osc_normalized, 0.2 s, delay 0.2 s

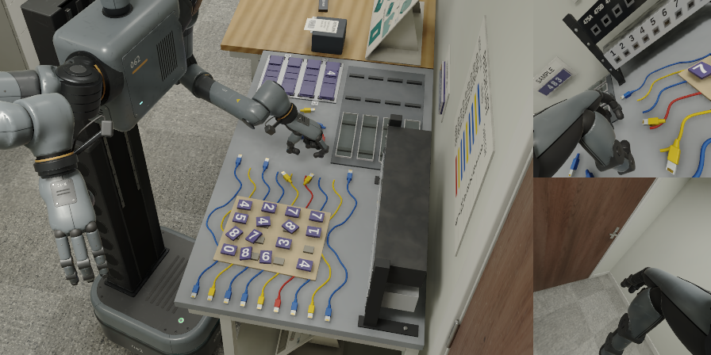R 359 -519 482, 0 0 -100, 71 -71 0, 96, tips 17 -13 122, 29 106 123, 6 107 125, -18 107 121. L 430 231 55, 0 -1 -100, -92 -39 0, 23, tips 17 -19 108, 26 -73 109, 6 -44 75, -13 -40 66. Base. Camera 902 -933 1296, -31 61 -73, 89 45 -1

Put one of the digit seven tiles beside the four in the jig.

[0.000, 0.000, 0.000, 0.000, 0.000, 0.000, -1.00, 0.000, 0.000, 0.000, 0.000, 0.000, 0.000, 0.000, 0.000, 0.000, 0.000, 0.000, 0.000, 0.075, -0.322, 0.000, 0.004, -0.001, -0.005, 0.52, 0.000, 0.000, 0.000, 0.000, 0.000, 0.000, 0.000, 0.000, 0.000, 0.000, 0.000, 0.000, 0.000, 0.000, 0.000]
